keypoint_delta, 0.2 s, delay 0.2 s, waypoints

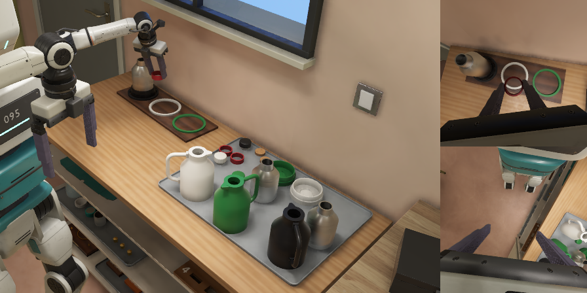R -308 672 887, 0 100 0, 48 0 88, 128. L -209 907 1780, 15 94 29, 89 -1 -45, 51. Base. Camera 1107, 3 58 82, 100 -5 0

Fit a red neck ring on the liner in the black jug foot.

L446479582492499506507499497 B501500500
